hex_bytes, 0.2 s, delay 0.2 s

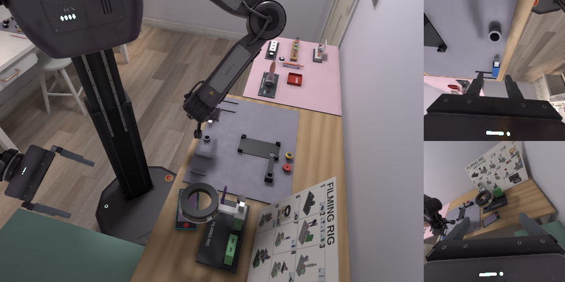R -290 542 324, 86 50 -7, -30 39 -87, 110. L 9 733 771, 18 78 60, -96 1 28, 48. Base. Camera 833, 2 75 66, 100 -3 0

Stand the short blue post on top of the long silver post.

8007FA8008008008000007E28108B27FA7ED80390C800800800
